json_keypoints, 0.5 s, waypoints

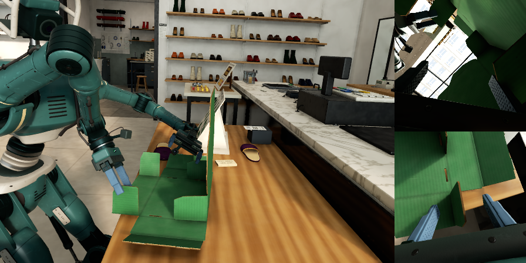R 363 -131 88, 54 -21 -82, 7 -95 30, 76. L 486 147 115, 7 -99 -9, 86 10 -50, 106. Base. Camera 675 -894 484, -13 96 -26, 99 15 5
{"right": {"points": [298.5, -105.6, 186.1, 359.5, -85.7, 74.0, 366.6, -176.7, 102.4]}, "left": {"points": [478.0, 266.4, 126.0, 540.3, 153.7, 83.6, 431.5, 140.7, 146.2]}, "base": [0.0, 0.0, 0.000]}

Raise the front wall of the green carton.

{"right": {"points": [280.7, -95.7, 143.3, 356.5, -91.6, 43.8, 360.6, -157.9, 69.7]}, "left": {"points": [476.8, 265.5, 119.4, 537.1, 152.6, 74.6, 430.0, 140.0, 141.0]}, "base": [0.1, -0.1, 0.000]}
